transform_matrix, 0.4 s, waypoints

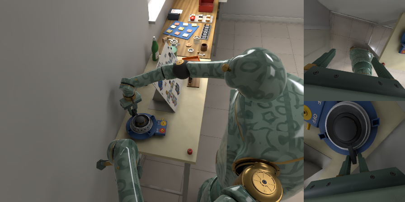R 629 -250 78, 0 0 -100, 64 77 0, 22. L 449 227 287, 0 0 -100, 0 -100 0, 110. Base. Camera 233 536 1102, 22 -64 -74, -96 -25 -7
right matrix: -0.770 0.638 -0.004 0.629 0.638 0.770 0.002 -0.250 0.005 -0.001 -1.000 0.078; gripper: 0.022
left matrix: 1.000 0.000 -0.002 0.449 0.000 -1.000 0.000 0.227 -0.002 0.000 -1.000 0.287; gripper: 0.110
base: 0.000 0.000 0.000

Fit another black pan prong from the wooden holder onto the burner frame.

right matrix: -0.770 0.638 0.001 0.626 0.638 0.770 0.004 -0.251 0.002 0.004 -1.000 0.101
left matrix: 1.000 0.000 -0.001 0.448 0.000 -1.000 0.000 0.226 -0.001 0.000 -1.000 0.288
